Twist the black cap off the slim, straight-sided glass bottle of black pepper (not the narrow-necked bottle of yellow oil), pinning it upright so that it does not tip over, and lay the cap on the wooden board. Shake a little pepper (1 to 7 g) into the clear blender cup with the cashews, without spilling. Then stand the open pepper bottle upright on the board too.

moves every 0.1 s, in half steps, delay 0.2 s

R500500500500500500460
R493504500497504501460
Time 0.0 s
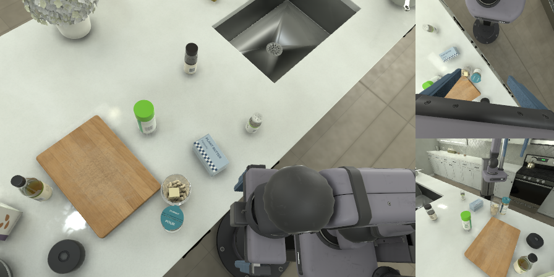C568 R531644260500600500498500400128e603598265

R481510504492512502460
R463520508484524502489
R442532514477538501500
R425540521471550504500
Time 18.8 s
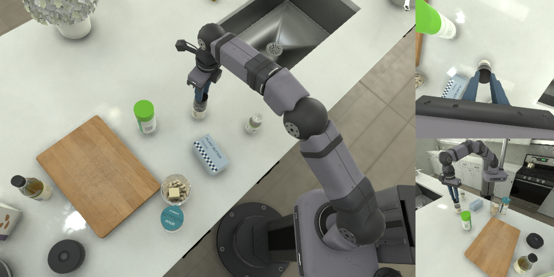C568 R518717373500600500555500583027e566637315

R494506505498510499500
hold
hold
hold
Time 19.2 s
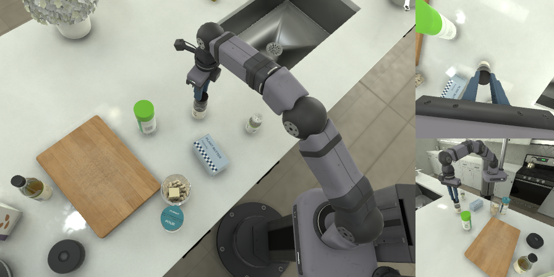C568 R517717374500600500553500585027e566637315

hold
R500500500
R501494498
hold
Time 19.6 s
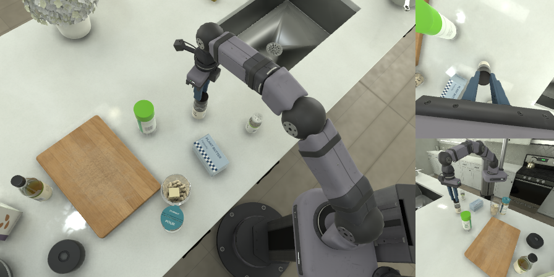C568 R517717374500600500553500585027e566637315

R500496500
hold
hold
hold
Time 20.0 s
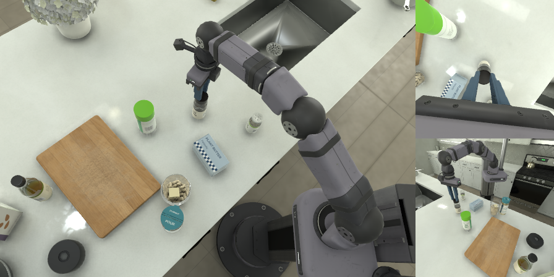C568 R517717373500600500553500585027e566637315

R505502496
R507508493
R506520495
R502530497498500499500
R502538497495500497500
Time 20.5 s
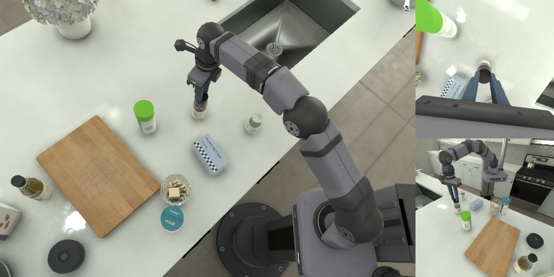C568 R518717373500600500553500585027e567636315

R503546495
R503548495495504497500
R503550495495506494500
R506564495493496493500
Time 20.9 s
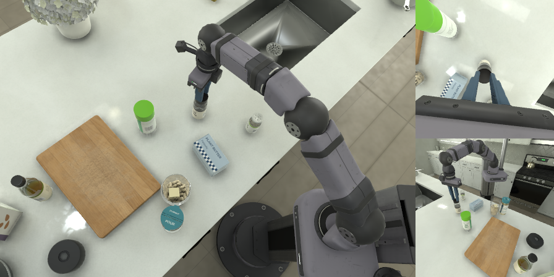C568 R518717372500600500553500585027e567636315

R507578493492476494500
R494506505500500500500
R494506505498512499500
hold
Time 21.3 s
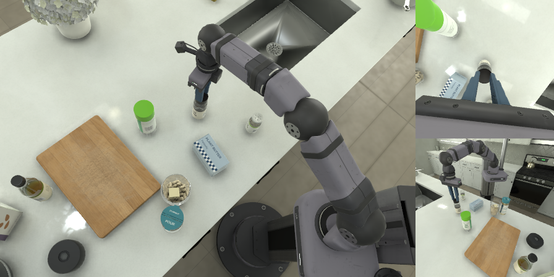C568 R518717372499600500548500588027e566637316

hold
hold
hold
R500500500
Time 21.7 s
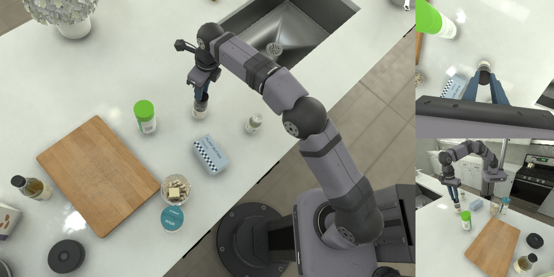C568 R518717373500600500553500585028e566637315

R501494498
hold
R500496500
hold
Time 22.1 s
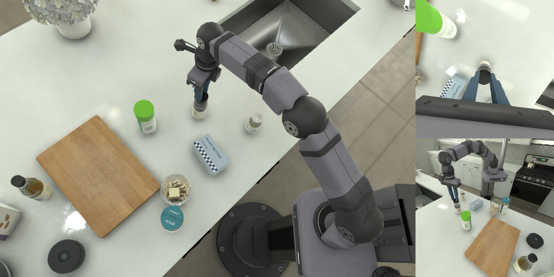C568 R518717373500600500553500585027e566637315

hold
hold
R504502498
R506508495
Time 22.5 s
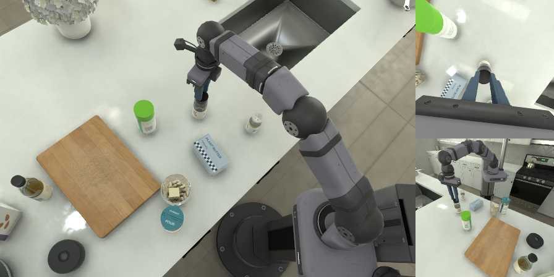C568 R518716373500600500553500585027e567637315

R506520495499500497500
R502530497
R503538495497500498500
R503546495493500495500
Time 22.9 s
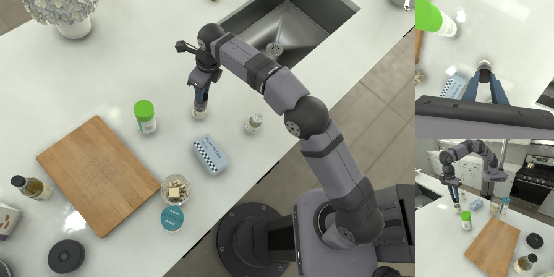C568 R519717373500600500553500585027e567636315

R503548495495504494500
R503550495
R505564493493494495500
R507576493490476493500
